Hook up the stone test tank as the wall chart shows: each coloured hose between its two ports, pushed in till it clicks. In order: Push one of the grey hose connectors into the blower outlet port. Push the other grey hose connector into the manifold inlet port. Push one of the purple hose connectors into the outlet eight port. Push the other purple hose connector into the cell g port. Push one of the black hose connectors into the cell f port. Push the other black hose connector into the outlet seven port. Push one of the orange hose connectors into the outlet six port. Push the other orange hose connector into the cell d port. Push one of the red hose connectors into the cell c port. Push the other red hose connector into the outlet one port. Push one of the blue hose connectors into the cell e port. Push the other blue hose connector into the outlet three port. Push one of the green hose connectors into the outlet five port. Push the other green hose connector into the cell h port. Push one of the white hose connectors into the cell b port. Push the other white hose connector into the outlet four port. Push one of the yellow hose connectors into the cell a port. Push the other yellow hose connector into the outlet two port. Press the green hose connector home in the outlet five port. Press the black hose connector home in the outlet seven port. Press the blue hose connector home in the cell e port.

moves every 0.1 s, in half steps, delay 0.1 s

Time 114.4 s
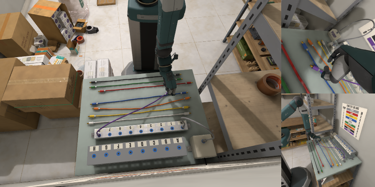C564 R532694347486598487546495411008t518530606i518563608m506544574e521557385

R518518518494476514500
R508506506
hold
hold
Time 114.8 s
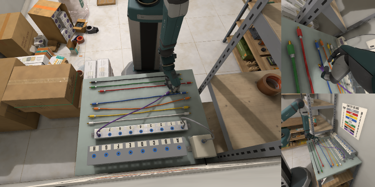C564 R535697350480596481559496419008t518530606i518564608m506543575e524559385

R501500502500500500500
hold
R500500500
hold
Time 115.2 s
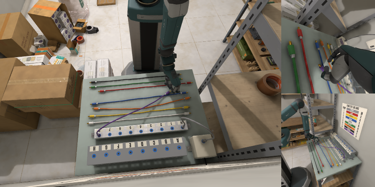C564 R535697350480596481559496419008t518530606i518564608m506543575e524559385

R500502500
R498516501493500498500
R499530502489500497500
R499532502491500496500
R500528500
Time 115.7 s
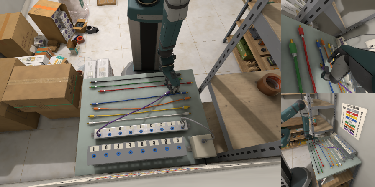C564 R535702350482595476559491420008t518530606i518564608m506543575e525566381

R500526500
R500524500
R500516500
hold
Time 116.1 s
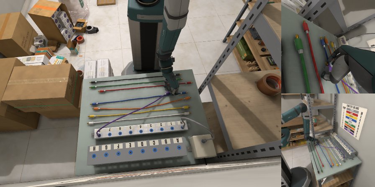C564 R535706350482595475559490420008t518530606i518564608m506543575e526570379

hold
hold
Rt500505500i500495500
hold
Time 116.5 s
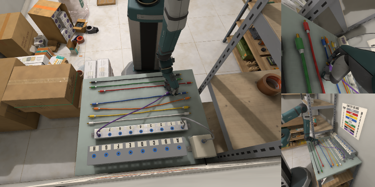C564 R535707350482595475558490420008t518530606i518563608m506543575e526570379

hold
Ri501495500
Ri501495500
Rt500499501i500499500
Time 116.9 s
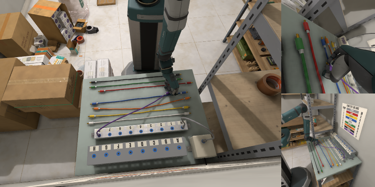C564 R535707350482595475559490420002t518535606i518560608m506543575e526570379

Rt500501499i500496498m500500499
Rt500501500i500499499m500500499
Rt500503500m500501500
Rt500503501m500500501
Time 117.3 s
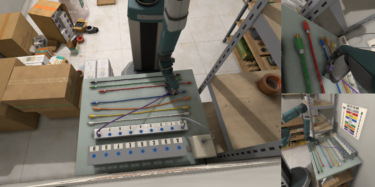C564 R535707350482595475559489420000t518536606i518558608m506543574e526571379

hold
Rt500502500
Rt500500499i500498499m500500499
Rt501505496i501493496m500500497
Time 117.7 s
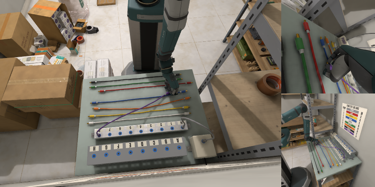C564 R535707350482595475559490420000t518539606i518559608m506543575e526571379

Rt501510494i502489494
Rt501510494i502489494m500500497
Rt501509495m500500497
Ri502490495m500500497
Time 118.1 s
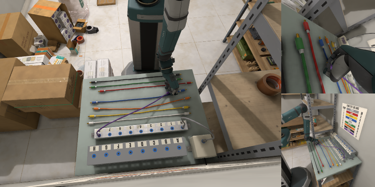C564 R535707350482595475558490420000t518541604i519556606m506543571e526571379

Rm500500497
Rm500500497
Rt501509495i502489494m500500497
hold
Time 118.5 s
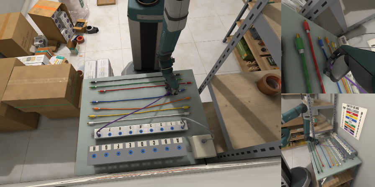C564 R535707350482595475558490420000t518541604i519556607m506544567e526571379

R499488502t501508496i501491495m500500497
R502472506t501506497i499493496
R509472516506498500500t501503499i499495498m500501498
R518482532513496502500i500496498m500501501
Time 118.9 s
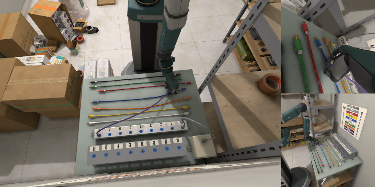C564 R535703351483595475559490420000t517541605i519556607m506544564e526566381

R518506532513494502500i501495498
R512528519t501505498i501494497
R506528505t501506497
R501514502i501493496
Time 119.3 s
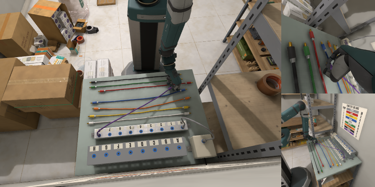C564 R538705356482597482561496421000t518540605i519556608m506544565e529566382

Rt501507497m500500499
Rt501507496i501492495
Rm500500498
Rt501505497i501494497m500500499
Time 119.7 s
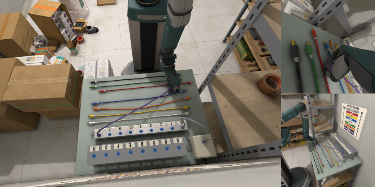C564 R538707356482597482561496421000t517541605i519556608m507545564e529568381

R500498500t500501499i500498499m500500501
R500496500t500499500i500501500
R500496500t500497500i500504500m500500501
R500494500t500494501i499506500m500500501
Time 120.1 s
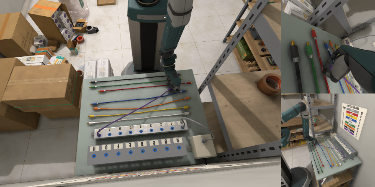C564 R538706356482597482561496421000t517540605i519556608m507544564e529567381

R500482500t499486501i498513500m500499505
R500468500t499487502m500499507
R500456500t500490501m500500506
R500456500t500496500m500500505
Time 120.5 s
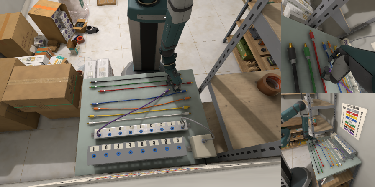C564 R538703356482597482561496421013t517528607i517568608m507543569e528564383

R500474500
R499490498
hold
hold
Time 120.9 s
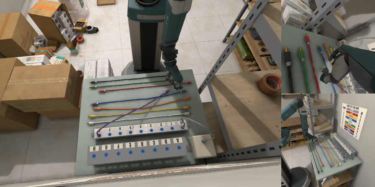C564 R538696356482597482561496421018t517524607i517570608m507543574e527557387

hold
hold
R486502489502516491500t500502499i500498499
R471502479505534480500t501510497i502490496m500500498
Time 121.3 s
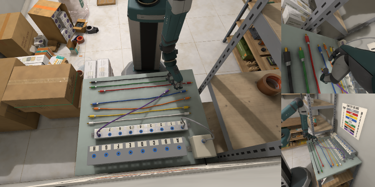C564 R538696356482597482561496421018t517524607i517570608m507543574e527557387

R464502475505540476500t500503499i500497499m499500500
R464502475505540476500t501510497i501491497m500500498
R464502475504540478500t500499501i499501502m500500502
R464502475504536478500t500502500i500495500m500501500
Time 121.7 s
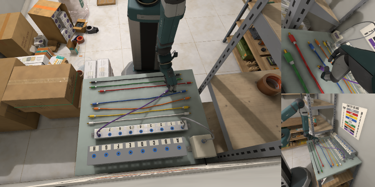C564 R532697352494599488537491407008t517531605i518564606m506543573e521559384

R477502484502522487500t500496502i499503502m500500502
hold
Rm500500501
R498500499498500501500
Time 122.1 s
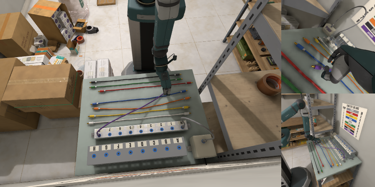C564 R528697349502600491519491402008t517530606i518564607m506543574e517560382

hold
R498500501500500500500
hold
hold
R500516500
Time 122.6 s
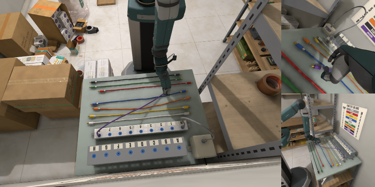C564 R528697349502600490519490402010t517529606i518565607m506544574e517560382

R500532500
R500536500
R499530502
R499526502
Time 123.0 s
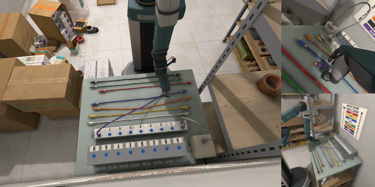C564 R528703349502600490519490402010t517529606i518565607m506544574e518565379

R500524500
hold
R500504500
hold
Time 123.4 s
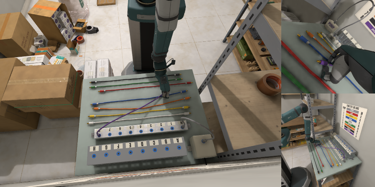C564 R528707349502599490519490402010t517529606i518564607m506544574e518569377

Ri500501501
Rt500505500i500497501
hold
Ri500496501
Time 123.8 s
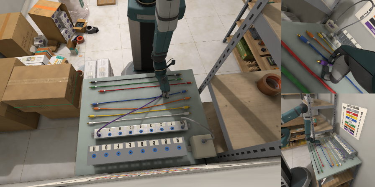C564 R528707349502599490519490402007t517531606i518564607m506544574e518569377

Rt500502500i500501501
hold
Rt500501500i500501500
Rt500498500i500498500
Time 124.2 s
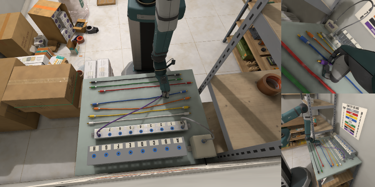C564 R528707349502599490519490402004t517535606i518564607m506544574e518569377

Rt501502498i501494498m500500498
Rt500503500i500496501m499500500
Ri500501501m500500501
Rm500500501
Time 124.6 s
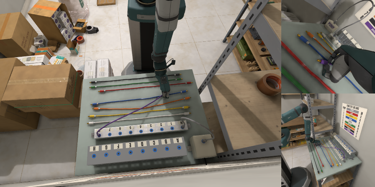C564 R528707348502599490519489402001t518536606i518561607m506543573e518569377

Rt500499499i500498499
Rt501504496i501492497m500500497
Rt501509494i502488495
Rm500500497
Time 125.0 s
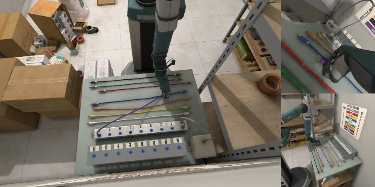C564 R528707349502599490519490402000t518538604i518559605m506543572e518569377

Rt501508496i501492497m500500497
Rm500500497
Ri502491497m500500497
Rt501508496m500500497
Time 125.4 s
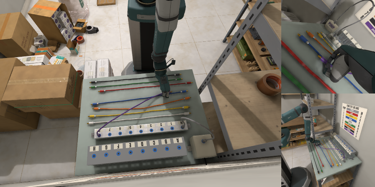C564 R528707349502599490519490402000t518540604i519558605m506543569e518569377

Rt501509496i502490496m500500497
Rt501509495m500500497
Rt501510495i501489495m500500497
hold
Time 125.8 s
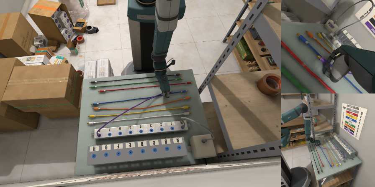C564 R528707349502599490519490402000t519540605i520557606m506543565e518569377

hold
Rm500501499
hold
R501490502
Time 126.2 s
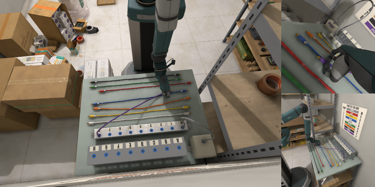C564 R528707349502599490519490402000t519540605i521557607m506544563e518569377

R501470502
R495454497499500502500
R488448493497498503500
R476438482489490514500t501512493i500489494m500501500
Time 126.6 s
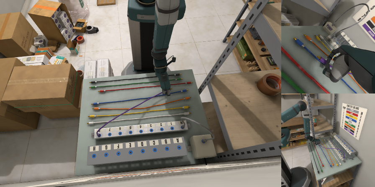C564 R527700348502599489520489403000t519540606i521556607m506544563e517564380

R462428471482482524500
R448428463479482529500
R438434458479486529500
R434446453478486533500
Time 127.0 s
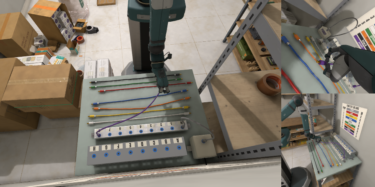C564 R518685342487596477533482407000t517540606i526554607m506545563e512552386

R432458451478484538500
R425466449477484542500
R419472444477486544500
R417476443480488545500
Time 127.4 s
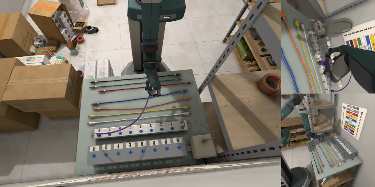C564 R500675329461582457550480416000t517540606i526554607m506545563e502549389

R416478441482490545500
R414478442484492544500
R414478442484494546500
R420480440484492551500
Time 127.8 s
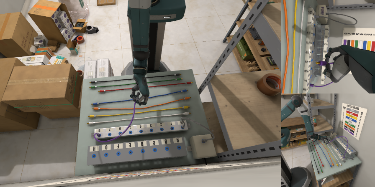C564 R484670317443562447560487421000t517540606i526554607m506545563e497551387

R426484438484492553500
R438488437490494543500
R448490436493498527500
R458492433495502512500
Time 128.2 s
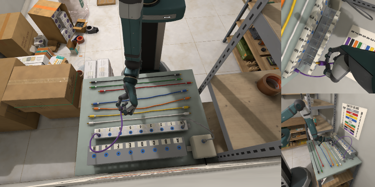C564 R468666303429536439566502425000t517540606i526554607m506545563e491558383

R465494429495502504500
R474498424496502501500
R481500422
R484502423496500499500
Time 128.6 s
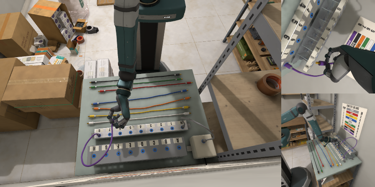C564 R461665288427531439565502424000t517540606i526554606m506545563e488564380

R484502423496500499500
R484504425498500499500
R486504429
R485504434
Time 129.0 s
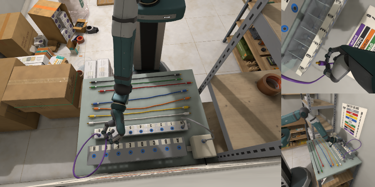C564 R456665272426529439564501423000t516540606i526554606m506545563e486573376

R483504436499500498500
R485508442
R490512453500500500500
R498510471
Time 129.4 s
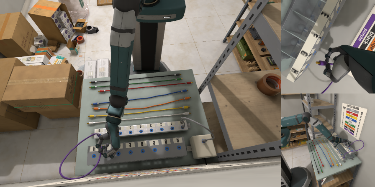C564 R452667259426529439563500423000t516540606i526554606m506545563e485583373

R503504489
hold
hold
hold
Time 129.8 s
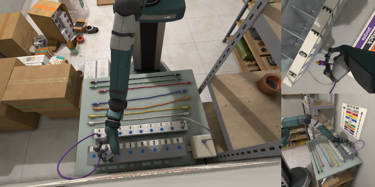C564 R452668256426529439564500423000t516540606i526554606m506545563e485587372

hold
R510506493495498504500
R518512484490496509500
R522518481489494514500
R522514483489494514500
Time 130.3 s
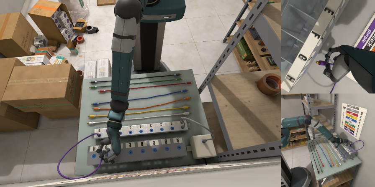C564 R454669254426523437565500424000t516540606i526554606m506545563e486593371

R516508491492496509500
hold
hold
hold
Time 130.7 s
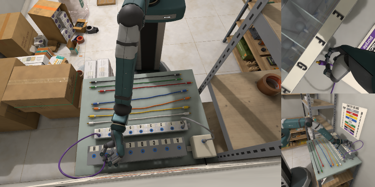C564 R457670252427517434567500426000t516540606i526554606m506545563e487596370

hold
R500506500
R498512499
R496512501
R497506503
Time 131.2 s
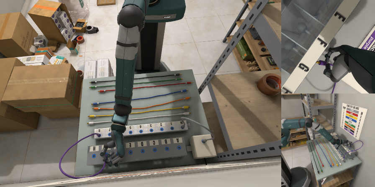C564 R456672252427517434567500426000t516540606i526554606m506545563e487597370

hold
R501504504t503509495i494493497
Rt503506496i494496498m500499501
Rt504505497m500499502
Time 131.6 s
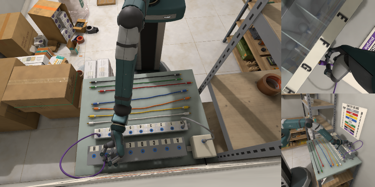C564 R456672253426517434567500425000t514541605i524554607m506545563e487598370

hold
Rt506507497i500494497m500500502
Rt506506498i500495498m500501500
Rm500500499
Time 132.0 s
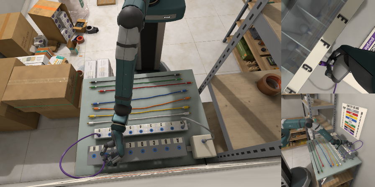C564 R456673253427517434567500425000t512540606i519554607m506544565e487598370

R500502500500500500500m500500498
Rt507504498i501497498m500499500
Rm500500502
Rm500500503
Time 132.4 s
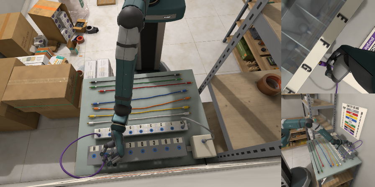C564 R456672253427517434567500425000t512540606i519554608m506544564e487598370

Rm500500503
hold
Rm500499502
hold
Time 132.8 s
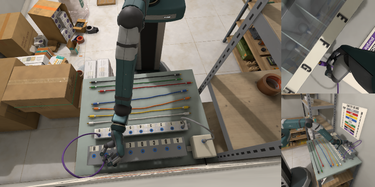C564 R456672253427517434567500425000t512540606i519554608m506544567e487598370

Rm500500502
R499502504
R498500507501500498500
R498498509
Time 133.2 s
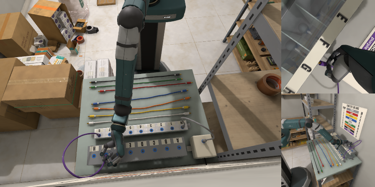C564 R456672253426517434567500425000t512540606i519555608m506544569e487598370

R499498511503500497500
R499498511
R499500511501500498500
R497500511501500498500
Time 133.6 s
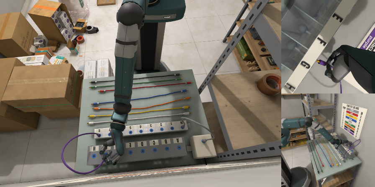C564 R456671254426519435566500425000t512540606i519555608m506544569e487594371

R497500511503500497500i500496498
R497502511503500497500
R497502511503500497500
R499502511t506506497i501495497
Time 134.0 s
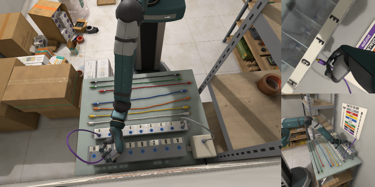C564 R456670257426521436566500425000t513540606i519555608m506544569e486591371

R499502511501500498500t506507497i501494497m500500499
R496502509503502497500
R496504509t506508496m500500498
R498506507i502492496
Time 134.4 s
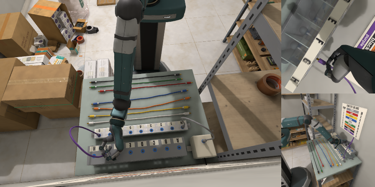C564 R455670259426524437565500424000t513540606i519555608m506544569e486589371

R499510504t506509495i502492495
R499514502i502491495m500500499
R499518504502500499500t506510494i501491494m500500499
R499520504i500490494m500500498
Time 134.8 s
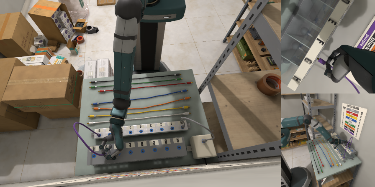C564 R455671259426524437565500424000t513540606i520555608m506544567e486589371

R499522504t505511494
R499524504i502489494
R501526502t507512493i503489493m500501499
R501526502i503488493m500501499
